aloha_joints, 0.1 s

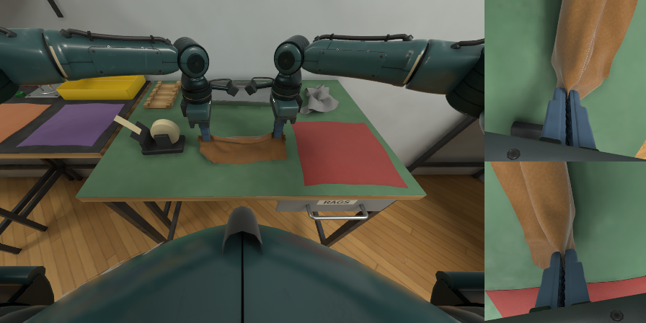R joints 100 26 -102 85 100 -84 -36, 508 -104 885, -1 0 -100, 100 6 -1, 3. L joints 104 27 -107 90 103 -79 -27, 494 106 886, 0 0 -100, -100 -5 0, 3. Torso joints 305. Base. Head 0 50. Camera 107 0 1229, 64 0 -77, 0 -100 0
[1.818, 0.467, -1.874, 1.567, 1.796, -1.387, -0.477, 0.03, 1.738, 0.450, -1.773, 1.483, 1.744, -1.464, -0.620, 0.03, 0.305, 0.000, 0.000, 0.000, 0.001, 0.872]

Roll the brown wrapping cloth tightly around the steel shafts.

[1.823, 0.467, -1.870, 1.565, 1.798, -1.393, -0.478, 0.00, 1.743, 0.454, -1.770, 1.489, 1.745, -1.470, -0.618, 0.04, 0.306, 0.000, 0.000, 0.000, 0.003, 0.872]
